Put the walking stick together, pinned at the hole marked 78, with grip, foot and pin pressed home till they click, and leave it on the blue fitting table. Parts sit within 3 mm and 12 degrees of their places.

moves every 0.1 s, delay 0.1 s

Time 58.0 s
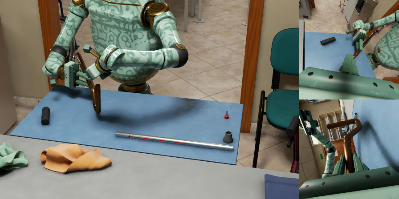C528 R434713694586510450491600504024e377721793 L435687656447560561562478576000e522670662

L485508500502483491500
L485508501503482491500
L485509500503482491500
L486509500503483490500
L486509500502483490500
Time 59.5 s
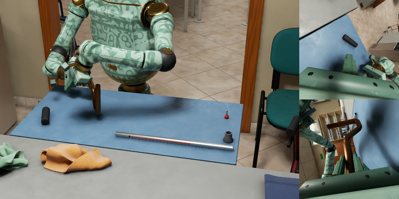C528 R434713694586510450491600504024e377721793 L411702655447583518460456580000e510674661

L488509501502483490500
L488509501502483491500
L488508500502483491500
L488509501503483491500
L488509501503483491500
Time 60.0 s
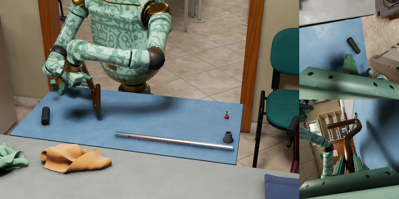C528 R434713694586510450491600504024e377721793 L405707654458590508430462561000e499672661

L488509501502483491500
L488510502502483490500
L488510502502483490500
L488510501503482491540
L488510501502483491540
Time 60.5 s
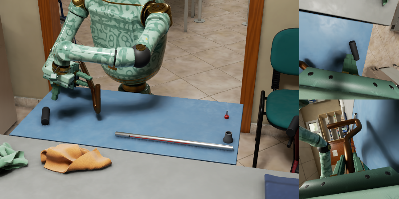C528 R434713694586510450491600504024e377721793 L398713655473596502409474533000e485670664

L488510502502483491540
L489510502502483491526
L489510502502483491500
L488510502502483491500
L488510503503483491500
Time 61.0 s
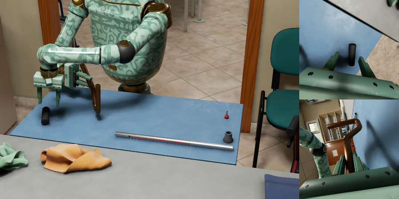C528 R434713694586510450491600504024e377721793 L392719655489599502401489501060e470668670

L490508502502486492500
L492506501501489494500
hold
L499501501500498499500
hold
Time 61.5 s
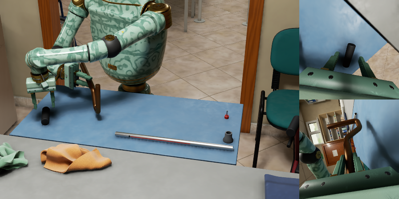C528 R434713694586510450491600504024e377721793 L387722656499600504402500481060e456666679

hold
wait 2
L501499501
L501498501
hold
hold
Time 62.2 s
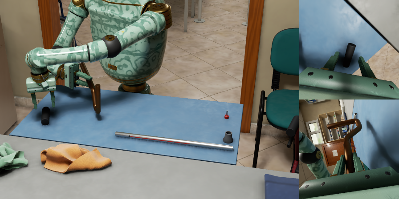C528 R434713694586510450491600504024e377721793 L387722656500600504402500481060e456666679

hold
L499512503500501500500
L498525505500502500500
L497533506500502500500
L497532505
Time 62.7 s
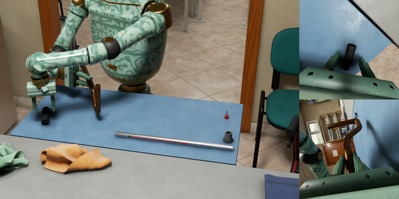C528 R434713694586510450491600504024e377721793 L387729657500600504401501483060e455669681

L499526504
L500517503
L501509501
L500503500
hold
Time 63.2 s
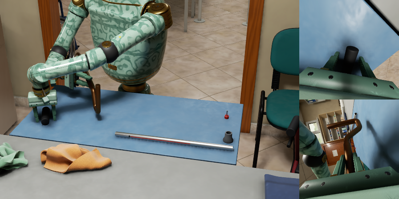C528 R434713694586510450491600504024e377721793 L386740658500600504401500483060e452674685

hold
L500499501500501500460
L501499501500501500460
L501499501500500500460
L501499500500500500490
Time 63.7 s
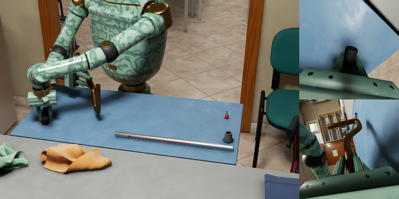C528 R434713694586510450491600504024e377721793 L386740658500600504401500484030e452674685

L500497500500500500490
L500485500500500500490
L500471500
L501459500
L501452500500500500500
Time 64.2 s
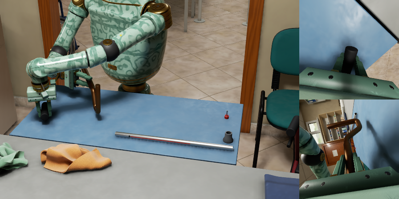C528 R434713694586510450491600504024e377721793 L386732658500600504401500484030e453672683

L501449500
L500451500
L500458500
L501467500e499485500
L501481500
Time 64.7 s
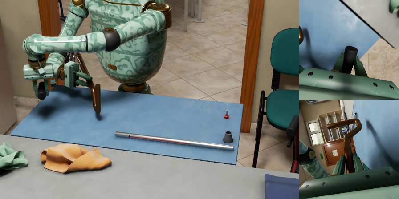C528 R434713694586510450491600504024e377721793 L386708658500600504401500484030e455658679

hold
hold
hold
hold
B501501508
B502504521
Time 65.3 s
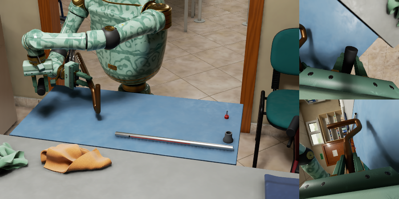C528 R434713694586510450491600504024e377721793 L386705658500600504401500484030e455657679

B503507536
L502499499 B504510549
B505513560
B505514567
B506515573
